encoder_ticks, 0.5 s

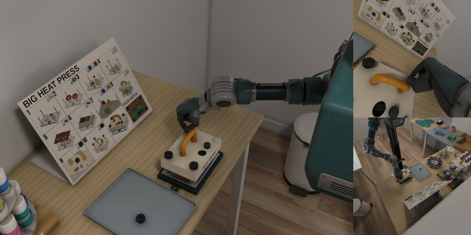R joints 6 42 -25 103 15 -60 45, 509 -253 96, 2 1 -100, 98 -19 2, 0, tips 21 47 119, 17 52 122, 7 45 63, -10 43 56, -22 42 51. Torso joints 844. Base. Camera 74 631 1024, 35 -66 -66, -88 -47 -1
2119,2521,1765,3220,2216,1366,2564,0,21,47,119,17,52,122,7,45,63,-10,43,56,-22,42,51,844,0,0,2048

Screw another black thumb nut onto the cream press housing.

2117,2527,1768,3218,2220,1366,2560,13,16,22,123,15,71,126,7,42,71,-10,41,62,-21,40,58,844,0,0,2047
